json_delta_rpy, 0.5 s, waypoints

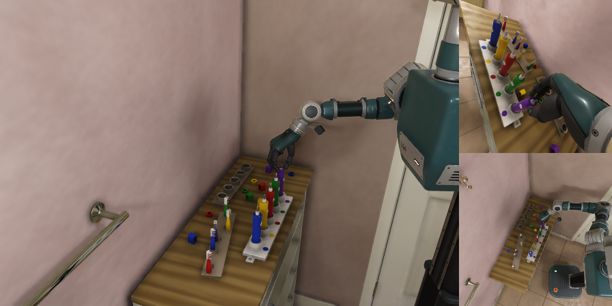R 332 -432 1014, 0 0 -100, 94 35 0, 20, tips 15 29 124, 25 65 125, 6 64 125, -10 43 56, -22 42 51. Base. Camera 489 792 1703, 2 -89 -46, -100 -3 1

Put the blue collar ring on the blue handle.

{"arm": {"position": {"x": -10.0, "y": -29.8, "z": 46.1}, "rotation": {"roll": -0.4, "pitch": 0.0, "yaw": -6.7}, "grip": 0.38, "thumb": {"thumb_x": 0.0, "thumb_y": -8.4, "thumb_z": 0.0}, "index": {"index_x": -0.9, "index_y": 7.6, "index_z": 0.0}, "middle": {"middle_x": 0.0, "middle_y": 7.9, "middle_z": 0.9}, "ring": {"ring_x": 0.1, "ring_y": -1.9, "ring_z": 5.0}, "little": {"little_x": 0.8, "little_y": -1.8, "little_z": 3.7}}, "base": {"forward": 0.0, "left": -0.1, "turn_left": 0.0}}
